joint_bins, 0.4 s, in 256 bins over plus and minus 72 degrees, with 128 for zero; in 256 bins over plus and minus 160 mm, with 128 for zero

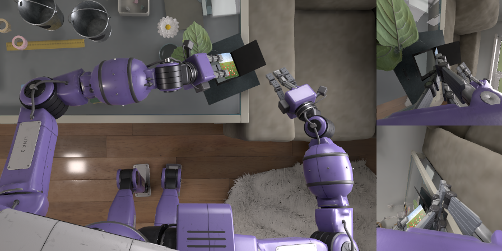R joints -4 68 13 98 -69 26 38, 530 -487 57, 76 31 -57, -53 -21 -82, 0. L joints 87 25 -65 97 47 -53 -69, 545 -278 105, 26 -66 -71, 26 -66 71, 0. Torso joints 403. Camera 352 -146 1004, 0 -3 -100, 0 -100 3

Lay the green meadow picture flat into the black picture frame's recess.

128 128 128 128 128 128 128 0 127 125 126 123 127 132 126 30 128
